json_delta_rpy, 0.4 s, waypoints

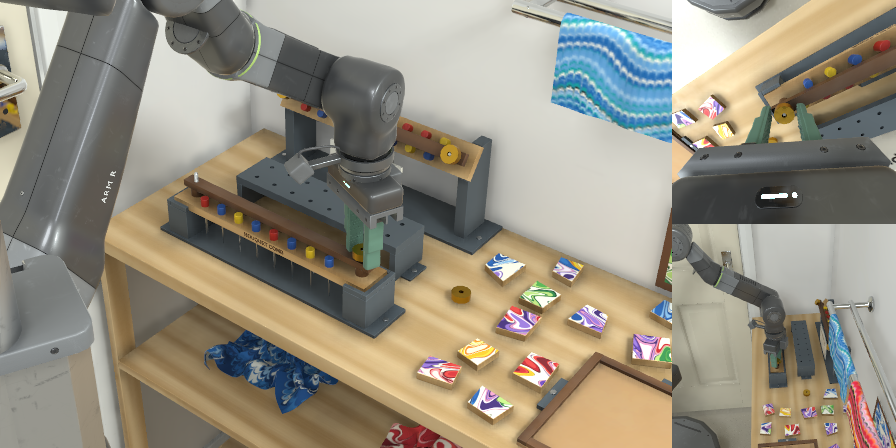R 269 -508 102, 0 0 -100, 100 3 0, 34. Camera -747 37 944, 73 -37 -57, -44 -90 1

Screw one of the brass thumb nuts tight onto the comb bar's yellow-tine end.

{"arm": {"position": {"x": 0.5, "y": -0.1, "z": 0.3}, "rotation": {"roll": 0.2, "pitch": 0.0, "yaw": 15.1}, "grip": 0.00}}
